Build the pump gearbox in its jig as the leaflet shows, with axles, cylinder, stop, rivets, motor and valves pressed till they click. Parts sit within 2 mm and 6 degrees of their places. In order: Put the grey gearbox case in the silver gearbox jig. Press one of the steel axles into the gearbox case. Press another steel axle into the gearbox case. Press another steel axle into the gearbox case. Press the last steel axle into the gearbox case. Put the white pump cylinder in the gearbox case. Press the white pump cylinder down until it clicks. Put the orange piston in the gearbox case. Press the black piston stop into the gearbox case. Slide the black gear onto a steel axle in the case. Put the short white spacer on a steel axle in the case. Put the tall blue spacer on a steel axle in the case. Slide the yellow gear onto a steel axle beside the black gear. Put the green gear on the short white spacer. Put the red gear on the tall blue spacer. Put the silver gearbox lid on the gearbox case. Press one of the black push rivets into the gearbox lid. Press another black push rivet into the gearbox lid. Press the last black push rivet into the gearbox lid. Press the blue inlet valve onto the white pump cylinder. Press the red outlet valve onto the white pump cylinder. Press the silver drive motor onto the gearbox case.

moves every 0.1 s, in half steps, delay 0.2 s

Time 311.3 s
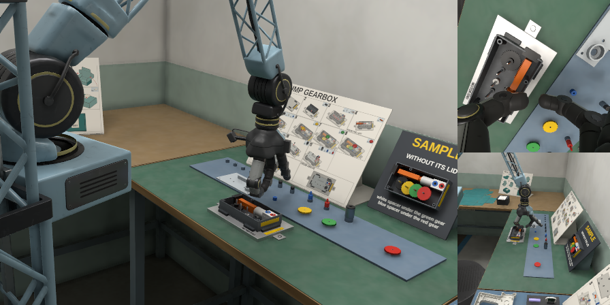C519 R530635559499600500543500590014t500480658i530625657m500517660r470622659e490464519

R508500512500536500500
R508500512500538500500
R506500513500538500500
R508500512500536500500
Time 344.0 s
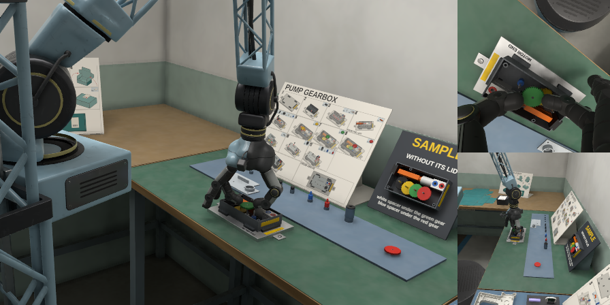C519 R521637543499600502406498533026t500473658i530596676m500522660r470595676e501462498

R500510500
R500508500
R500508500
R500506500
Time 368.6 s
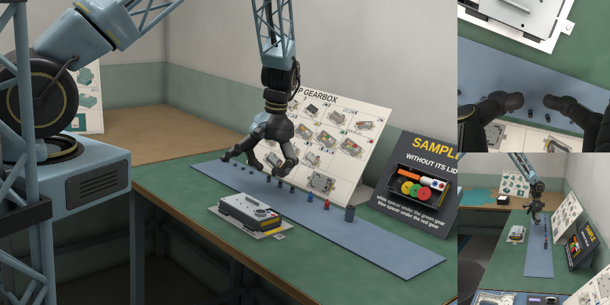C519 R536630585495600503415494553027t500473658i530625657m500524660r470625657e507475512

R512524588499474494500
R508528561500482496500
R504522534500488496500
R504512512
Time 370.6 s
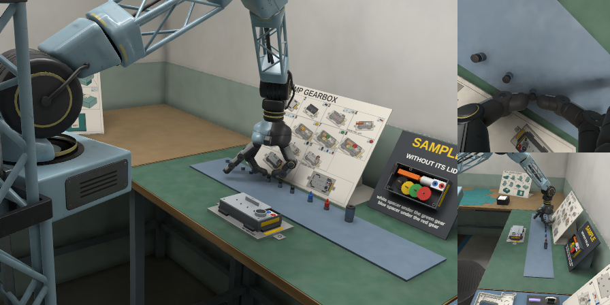C519 R540643611500600500404500528010t500480657i530622659m500514659r470622659e510495531

Rt500504501
Rt500505500m500495500
Rt500505500m500495500
Rt500500499m500499500
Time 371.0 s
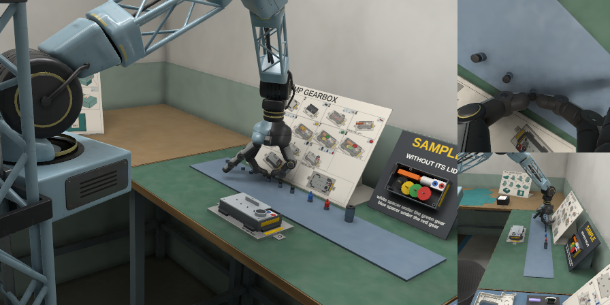C519 R540643611500600500404500528006t500483658i530625656m500512660r470625656e510495531

Rt500502498i500498501m500495497r500498501
Rt500504497i500495505m500492495r500495505
Ri500493506m500492495r500493506
Rt500506497i500492506m500491495r500492506
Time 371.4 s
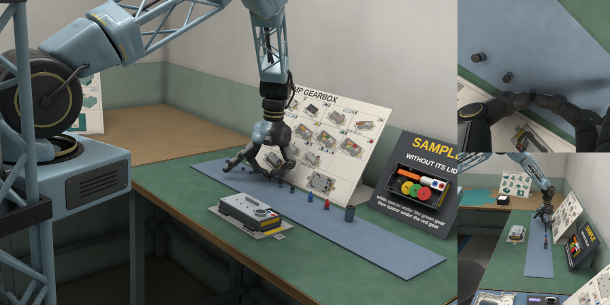C519 R540643611500600500404500528004t500484658i530624657m500511661r470624657e510495531

R500500500i500492506m500490495r500492506
R500494500t500507496i500492506m500490494r500492506
R500488500i500492505r500492505
R500482500i500492505r500492505
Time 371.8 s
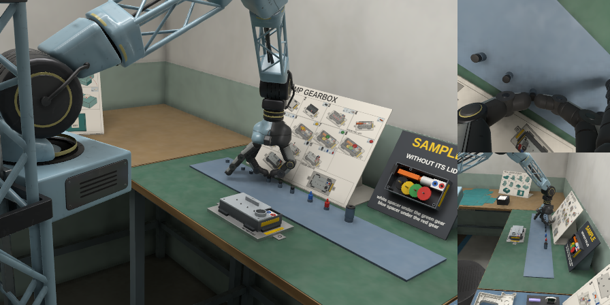C519 R540643611500600500404500528003t500484658i530615664m500511660r470615664e510495531

R498478496i500492505r500492505
R490468485i500492505r500492505
R479458468i500492505r500492505
R464458442
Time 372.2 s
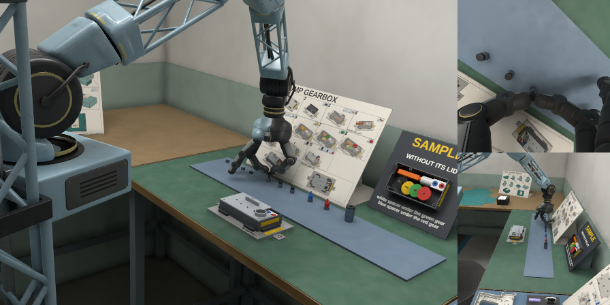C519 R540640611500600500404500528003t500484658i530606670m500511660r470606670e510493530

R454468420
R449478411
R448484410
R446490411
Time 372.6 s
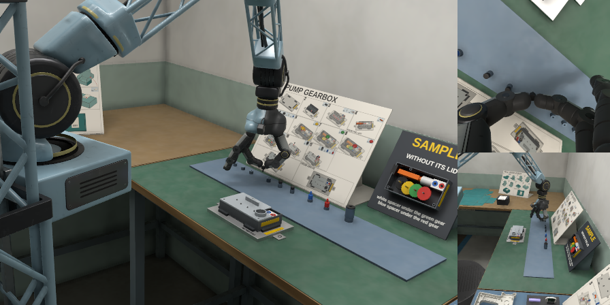C519 R533632599500600501404500528003t500484658i530599675m500511660r470599675e505480522

R445494409
R445498409
R446502411
R446506411
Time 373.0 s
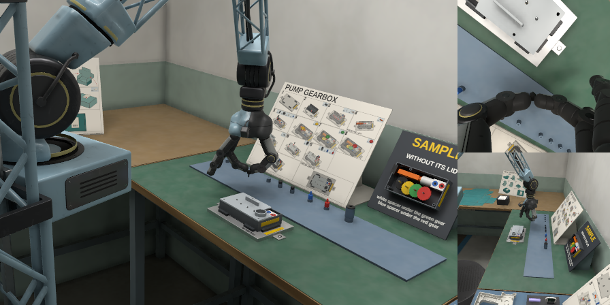C519 R519629577500600501404500528003t500484658i530598675m500511660r470598675e497465511

R451512415
R462516432
R473520455
R487514478
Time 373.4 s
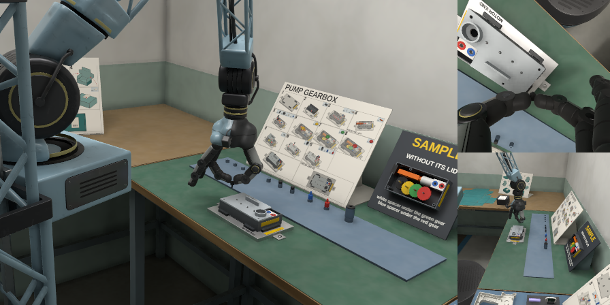C519 R510630561500600501404500528003t500484658i530598675m500511660r470598675e492459507

R495506494
hold
hold
hold
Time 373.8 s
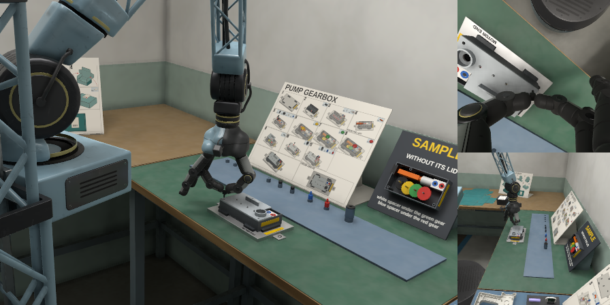C519 R506633555500600500404500528003t500484658i530598675m500511660r470598675e491459507

hold
R500502500499500498500
R498506501499500494500
R499506503
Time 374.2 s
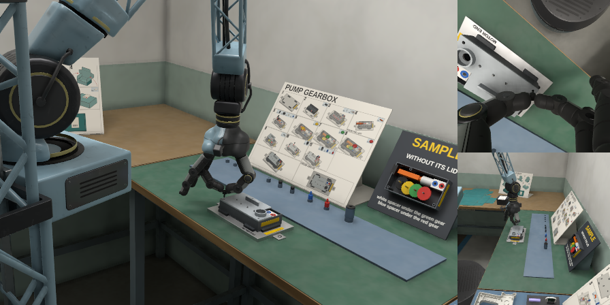C519 R506633555500600500404500528003t500484658i530598675m500511660r470598675e492459507

R499504503
R502504499
R500504500
R498504501
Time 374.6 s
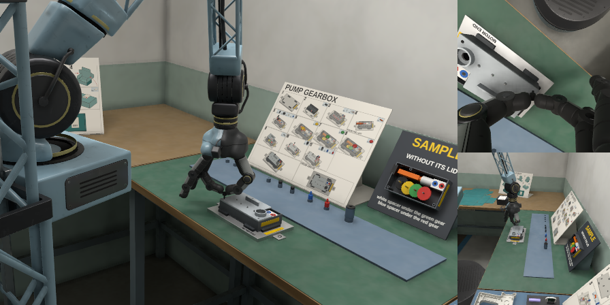C519 R506634555502600500404502528003t500484658i530598675m500511660r470598675e489459511

R500504500
R500508500
R500510500
R500500500
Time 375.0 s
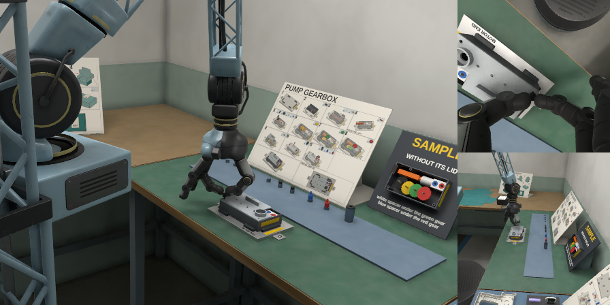C519 R506635555502600500404502528003t500484658i530598675m500511660r470598675e490459511

hold
hold
hold
hold
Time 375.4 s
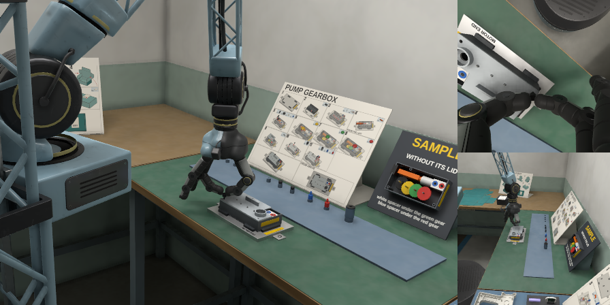C519 R506635555502600500404502528004t500484658i530598675m500511660r470598675e490459511

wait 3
R500502500
R500506500
R500510500
hold
R500500500m500490496
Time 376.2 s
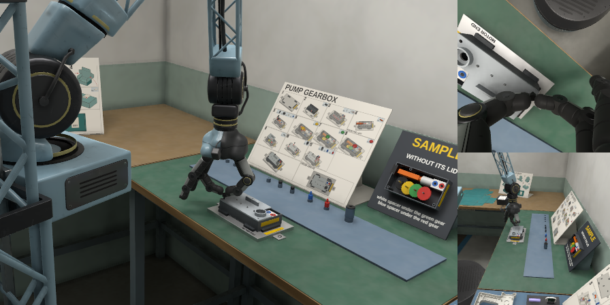C519 R506635555503600500404502528004t500484658i530598675m500511660r470598675e490459512

hold
hold
hold
hold
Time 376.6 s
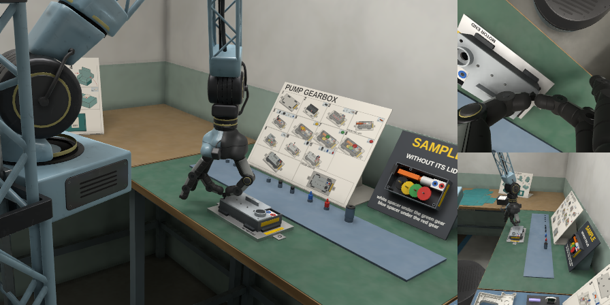C519 R506635555502600500404502528004t500484658i530598675m500511660r470598675e490459512

hold
hold
R499502498
R499504498
R500508500
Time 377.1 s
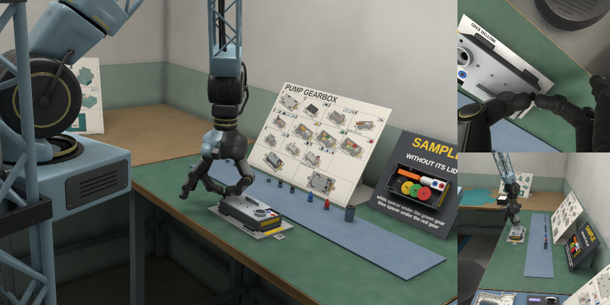C519 R506635555502600500404502528004t500484658i530598675m500511660r470598675e490459512

R500510500
R500512500
R500500500
hold
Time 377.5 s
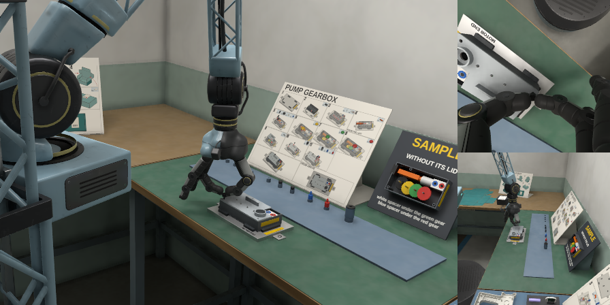C519 R506635555503600500404503528004t500484658i530598675m500511660r470598675e490459512

hold
hold
hold
hold
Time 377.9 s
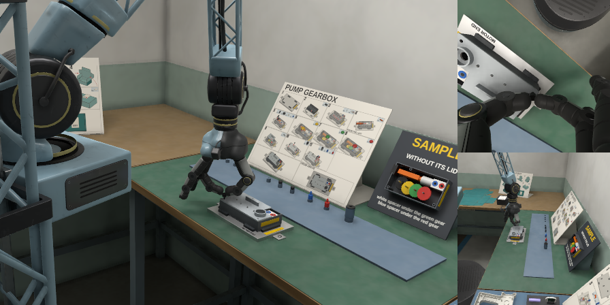C519 R506635555502600500404502528004t500484658i530598675m500511660r470598675e489459511

hold
R500502500
R500506500
R500510500
R500512500
R500500500
hold
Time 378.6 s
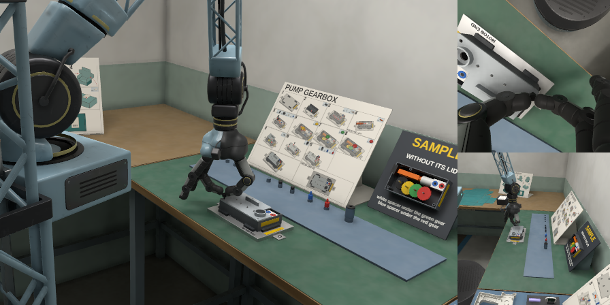C519 R506635555503600500404503528004t500484657i530598675m500511660r470598675e490459512

hold
hold
hold
hold
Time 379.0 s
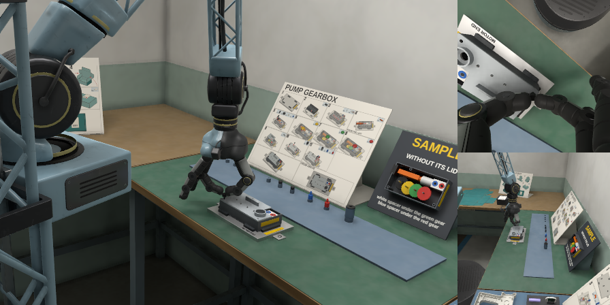C519 R506635555502600500404502528004t500484658i530598675m500511660r470598675e490459511

hold
R500500500
R500498500
R499498498
R499498498
R499500498
R500502500
